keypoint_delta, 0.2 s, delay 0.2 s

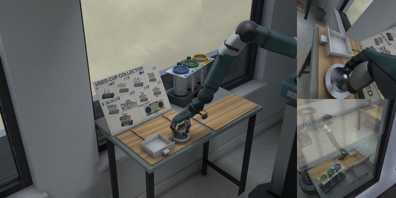R 138 1027 1435, 0 100 0, -100 0 6, 30, tips 15 24 124, 21 69 125, 4 69 125. Base. Camera 1077, -1 50 87, 100 3 0

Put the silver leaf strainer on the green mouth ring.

R500500500487500501513500499t500506500i500493500m500491500 B500500500
